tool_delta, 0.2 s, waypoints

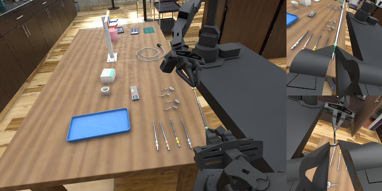R 135 322 423, 14 49 -86, -81 -44 -38, 18. L 155 391 287, -12 44 89, 99 -2 14, 5. Camera 1315, -5 64 76, 100 7 0

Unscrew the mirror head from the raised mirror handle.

R499499500500500451495 L500500500500500500496
